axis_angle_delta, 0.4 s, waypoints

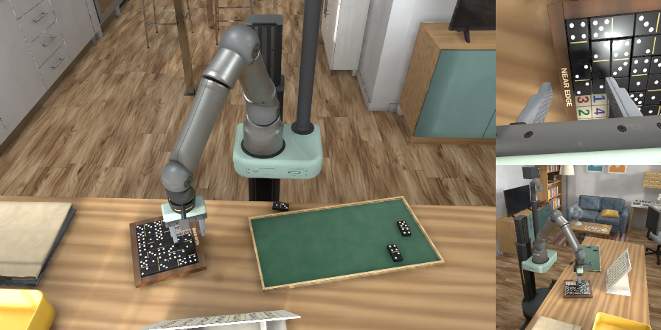R 495 -192 54, 0 0 -100, 35 -94 0, 67. Base. Camera 1161 41 912, -75 -7 -66, -7 100 -3

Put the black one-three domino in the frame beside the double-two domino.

position: -8.4 13.7 1.1; rotation: 0.01 -0.02 -1.00 14.6
